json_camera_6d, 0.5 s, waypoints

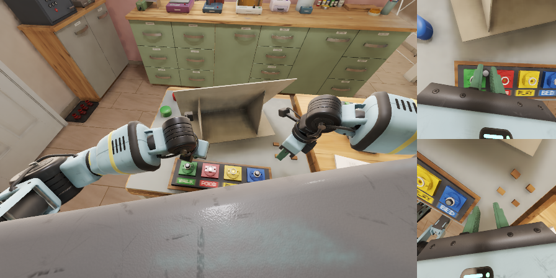R 265 51 559, -6 53 84, 72 -56 41, 30. L -47 50 571, 11 28 95, 96 22 -17, 17. Base. Head -9 54. Camera 599, 0 -59 -81
{"right": {"position": [0.265, 0.051, 0.559], "rotation": [-0.690, -0.634, 0.349, 0.721, -0.559, 0.410], "gripper": 0.030}, "left": {"position": [-0.047, 0.050, 0.571], "rotation": [0.261, -0.934, 0.244, 0.959, 0.223, -0.173], "gripper": 0.017}, "base": [0.000, 0.000, 0.000], "head": [-0.157, 0.944]}

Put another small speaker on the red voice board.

{"right": {"position": [0.357, -0.015, 0.604], "rotation": [-0.536, -0.774, 0.338, 0.838, -0.441, 0.320], "gripper": 0.030}, "left": {"position": [0.007, 0.085, 0.557], "rotation": [0.261, -0.934, 0.244, 0.959, 0.223, -0.173], "gripper": 0.010}, "base": [0.000, 0.000, 0.000], "head": [-0.157, 0.944]}
